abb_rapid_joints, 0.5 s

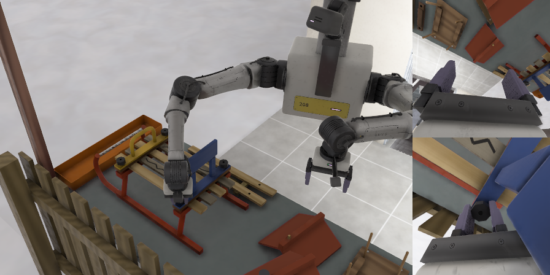R joints 99 44 -119 68 -74 87 2, 585 -408 207, -26 -9 -96, -32 95 0, 32. L joints 110 16 -95 71 108 -96 55, 599 63 436, 0 0 -100, 0 -100 0, 94. Torso joints 343. Base. Camera 1547 33 1298, -74 -26 -62, -32 95 -2
T_ROB_R: MoveAbsJ [98.9,43.7,-119.4,68.4,-74.1,87.1,1.6], vmax, fine, tool0;
T_ROB_R: g_MoveTo 32.3;
T_ROB_L: MoveAbsJ [109.7,16.1,-95.4,70.5,107.9,-96.4,54.6], vmax, fine, tool0;
T_ROB_L: g_MoveTo 94.0;
Set_torso [343.2];
Set_base [0.0,0.0,0.0];

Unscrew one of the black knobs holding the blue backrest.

T_ROB_R: MoveAbsJ [100.3,44.2,-120.4,74.0,-81.4,85.2,-19.8], vmax, fine, tool0;
T_ROB_R: g_MoveTo 44.3;
